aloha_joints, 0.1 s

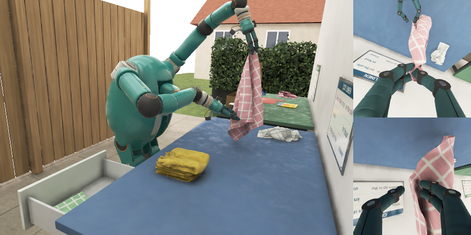R joints 68 50 -63 123 18 -60 -23, 529 -14 1001, 77 46 -45, -51 86 0, 30, tips 0 -24 145, 12 23 146, -12 23 147. L joints 147 36 -111 54 -53 86 152, 566 61 1318, 39 2 -92, -34 93 -13, 0, tips 0 7 145, 12 -2 147, -12 -4 144. Torso joints 477. Base. Camera 780 -1163 1290, -43 86 -26, 89 46 4
[2.574, 0.635, -1.942, 0.935, -0.928, 1.503, 2.652, 0.00, 0.000, 0.007, 0.145, 0.012, -0.002, 0.147, -0.012, -0.004, 0.144, 1.192, 0.881, -1.097, 2.153, 0.321, -1.042, -0.396, 0.24, 0.000, -0.024, 0.145, 0.012, 0.023, 0.146, -0.012, 0.023, 0.147, 0.477, 0.000, 0.000, 0.000]

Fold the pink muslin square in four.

[2.574, 0.635, -1.942, 0.935, -0.927, 1.503, 2.652, 0.00, 0.000, -0.017, 0.131, 0.012, 0.019, 0.136, -0.012, 0.007, 0.139, 1.193, 0.871, -1.100, 2.135, 0.318, -1.033, -0.399, 0.24, 0.000, -0.024, 0.145, 0.012, 0.023, 0.147, -0.012, 0.023, 0.147, 0.477, 0.000, 0.000, 0.000]
